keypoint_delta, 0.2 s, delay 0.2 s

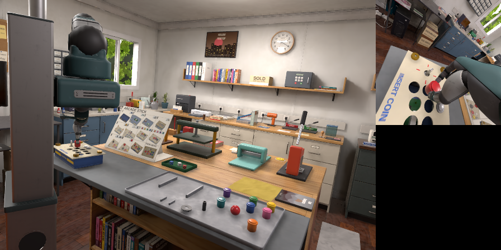R -557 349 1282, 0 100 0, -42 0 91, 16, tips 14 25 124, 15 68 125, 7 45 62. Base. Camera 452, 1 16 99, 100 -9 0

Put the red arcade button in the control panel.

R500512500493501514506501486t501511497i502490498m500500500 B500500500
